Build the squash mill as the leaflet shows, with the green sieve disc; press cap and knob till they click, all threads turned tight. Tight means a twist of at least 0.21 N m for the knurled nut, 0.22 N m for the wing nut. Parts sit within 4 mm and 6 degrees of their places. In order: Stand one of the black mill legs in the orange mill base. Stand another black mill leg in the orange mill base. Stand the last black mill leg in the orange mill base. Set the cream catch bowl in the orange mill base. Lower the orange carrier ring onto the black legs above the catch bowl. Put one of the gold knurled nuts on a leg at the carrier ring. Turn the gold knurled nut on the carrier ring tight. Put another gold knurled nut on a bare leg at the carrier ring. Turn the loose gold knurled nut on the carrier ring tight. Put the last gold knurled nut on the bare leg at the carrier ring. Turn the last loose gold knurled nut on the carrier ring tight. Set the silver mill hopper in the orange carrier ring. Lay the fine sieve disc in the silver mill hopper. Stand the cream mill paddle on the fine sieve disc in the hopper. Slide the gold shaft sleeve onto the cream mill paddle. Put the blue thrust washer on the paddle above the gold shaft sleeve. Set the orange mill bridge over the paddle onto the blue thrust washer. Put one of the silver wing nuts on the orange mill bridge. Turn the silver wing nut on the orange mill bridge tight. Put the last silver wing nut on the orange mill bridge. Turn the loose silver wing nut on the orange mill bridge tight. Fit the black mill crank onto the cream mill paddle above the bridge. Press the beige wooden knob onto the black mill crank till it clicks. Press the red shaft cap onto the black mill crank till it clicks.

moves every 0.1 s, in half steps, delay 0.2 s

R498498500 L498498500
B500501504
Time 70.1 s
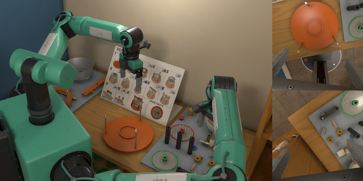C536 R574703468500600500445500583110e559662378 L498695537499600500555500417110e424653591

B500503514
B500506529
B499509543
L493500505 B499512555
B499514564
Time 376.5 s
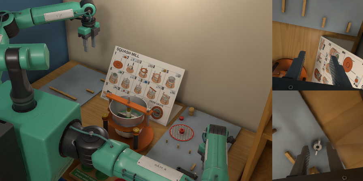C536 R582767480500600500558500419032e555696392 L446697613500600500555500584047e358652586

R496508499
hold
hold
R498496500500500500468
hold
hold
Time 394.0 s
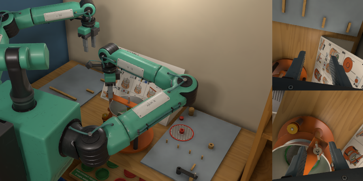C536 R475722555501600500488500599043e548675499 L446697613500600500555500584047e358652586

hold
R498498498500500500460
R498498498500500500460
R498498498500500500469
hold
hold
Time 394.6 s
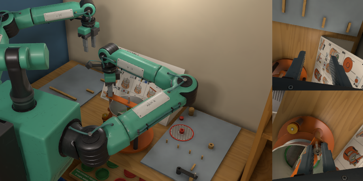C536 R475722555501600500488500599015e548675499 L446697613500600500555500584047e358652586

hold
R500498498500524500500
R500498498500568500500
R500498498502602500500
R500498498502614500500e496482497
R500498498500614498500
R500498498500612498500
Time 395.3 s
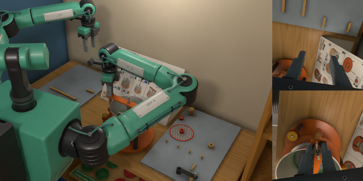C536 R475722555501600500528500596015e548674499 L446697613500600500555500584047e358652586

R500498498500614498500e496480497
R498498498500614498500
R498498498500614498500
R498498498500614498500e494476497
R498498498500616498500
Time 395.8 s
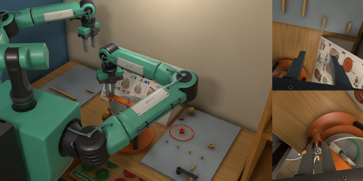C536 R475722555501600500596500527015e548668498 L446697613500600500555500584047e358652586

R498498498500614498500
R498498498500614498500
R498498498500612498500e490474498
R498498498500612498500
R498498498500616498500
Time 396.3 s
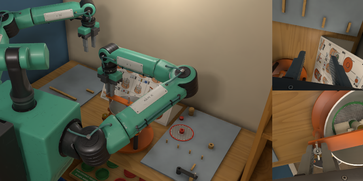C536 R475722555501600500566500425015e546661496 L446697613500600500555500584047e358652586

R498498498500614498500
R498498498500614498500
R498498498500590500528e490476498
R498498498500546500500
hold
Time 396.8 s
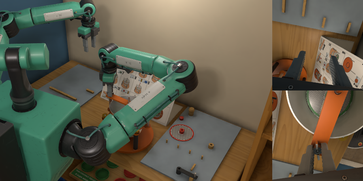C536 R475722555501600500480500402015e544656495 L446697613500600500555500584047e358652586

hold
R500498500500476500500
R500498498500436500500
R498498498500404500500
R498498498500392500500
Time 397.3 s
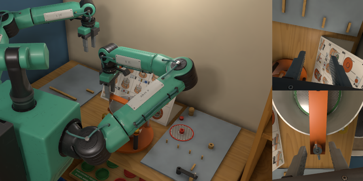C536 R475722555501600500471500404043e544655495 L446697613500600500555500584047e357652586

R498498498500392500500
R500498498500394500500e505522507
R500500498500392500500
R498498498500392500500
R498500498500394500500
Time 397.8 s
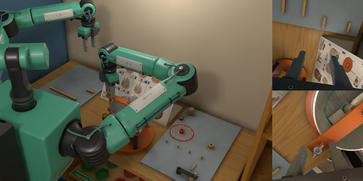C536 R475722555501600500553499415043e546661496 L446697613500600500555500584047e357652586

R498498500500392500500
R498498498500394502500e503520505
R498498498500392502500
R498498498500392500500
R500498498500392500500
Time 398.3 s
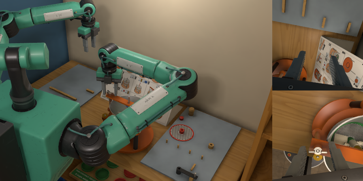C536 R475722555501600500600499505043e547667497 L446697613500600500555500584047e357652586

R498498498500392500500
R498500498500394500500e501516504
R498500498500392500500
R498498498500392500500
R498498498500416500500
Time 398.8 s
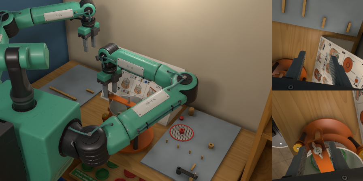C536 R475722555501600500561499579043e548672498 L446697613500600500555500584047e357652586

R500498498500456500500
hold
hold
R498498498500500500460
R498498500500500500460
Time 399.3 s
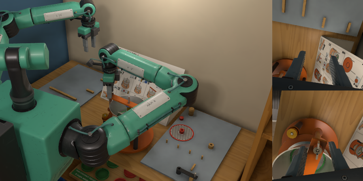C536 R476722555501600500507500600043e548675499 L446697613500600500555500584047e357652586

R498498500500500500470
hold
hold
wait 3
R498498498500544500500
R498498498500586500500e498486498
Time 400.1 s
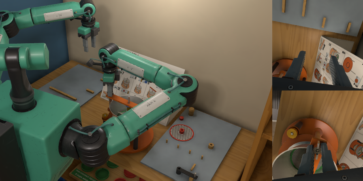C536 R475722555501600500507500600014e548675499 L446697613500600500555500584047e358652586

R498498498500606500500
R498498498500606500500
R498498500500608498500e496482499
R498498500500608498500
R498498500500610498500
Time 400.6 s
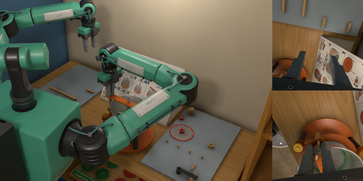C536 R475722555501600500581500559014e548670498 L446697613500600500555500584047e357652586

R498498500502608498500e497478495
R498498500502608498500
R498498500500608498500
R500498500500610500500e494478497
R500498498500608500500
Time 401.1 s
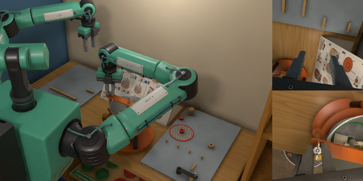C536 R475722555501600500597499477014e547666497 L446697613500600500555500584047e358652586

R500498498500608498500
R500498498500608498500
R500498498500608498500
R500498498500608498500e488472498
R500498498500608498500
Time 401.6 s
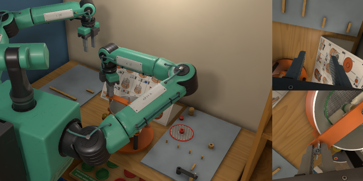C536 R475722555501600500536499407014e546660496 L446697613500600500555500584047e357652586

R500498498500600498529
R500498498500566498500
hold
R498498498
R498498498500492500500
